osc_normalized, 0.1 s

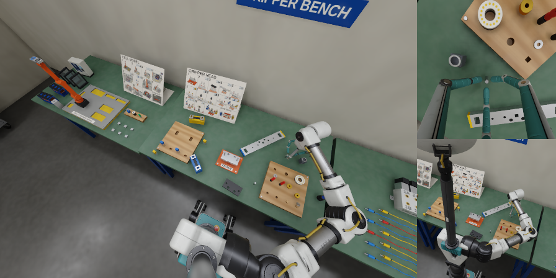R 665 -295 59, 0 0 -100, -17 99 0, 24, tips 0 -19 199, 16 9 200, -16 9 200. Base. Camera 115 18 972, 43 20 -88, 41 -91 -1

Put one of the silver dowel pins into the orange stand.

[0.006, 0.006, -0.035, 0.000, 0.000, 0.000, 0.72, 0.000, 0.000, 0.000, 0.000, 0.000, 0.000, 0.000, 0.000, 0.000, 0.000, 0.000, 0.000]
